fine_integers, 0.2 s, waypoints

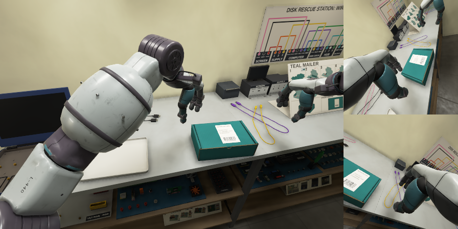R 672 -213 219, 14 -2 -99, 98 -11 14, 62, tips 21 17 153, 30 99 155, 6 99 154. L 710 169 246, 0 0 -100, -68 73 0, 62, tips 21 -17 153, 30 -99 155, 6 -99 154. Base. Camera 249 325 586, 80 -16 -58, -21 -98 -2
67203,-21255,21894,22600,20131,1360,6192,2084,1663,15317,2954,9876,15463,556,9913,15441,70991,16866,24626,11528,-29196,7,6229,2133,-1661,15311,2997,-9934,15481,577,-9927,15400,0,0,0

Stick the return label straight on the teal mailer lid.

67253,-21314,21842,22593,20054,1430,6219,2093,1633,15317,2949,9901,15465,561,9922,15436,70866,17242,24846,11783,-29095,7,6198,2148,-1635,15311,2976,-9910,15453,581,-9936,15395,4,1,2
